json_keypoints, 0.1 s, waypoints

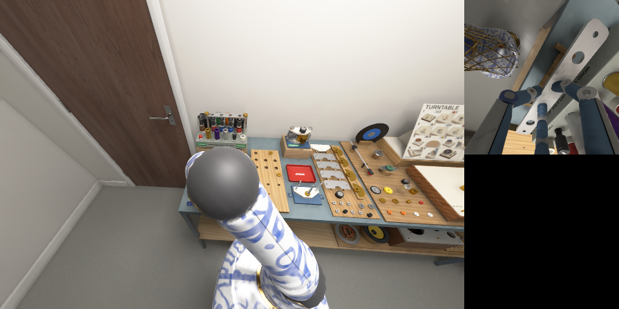R 330 257 919, 11 0 -99, 99 -1 11, 23, tips 0 -8 146, 22 13 145, -21 14 145. Base. Head 3 48. Camera 19 155 1613, 67 4 -74, 5 -100 0
{"arm": {"points": [317.0, 257.1, 1038.6, 308.6, 256.9, 917.0, 351.2, 256.4, 921.6], "thumb": [0.0, -7.5, 145.6], "index": [21.8, 12.9, 145.5], "middle": [-21.3, 13.8, 145.3]}, "base": [0.0, 0.0, 0.000], "head": [0.055, 0.837]}

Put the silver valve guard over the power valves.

{"arm": {"points": [321.1, 256.5, 1062.1, 320.3, 256.2, 941.3, 347.8, 256.1, 944.3], "thumb": [0.0, 3.5, 139.6], "index": [5.3, 3.5, 137.7], "middle": [-5.7, 5.1, 138.3]}, "base": [0.3, 0.3, -0.001], "head": [0.058, 0.838]}
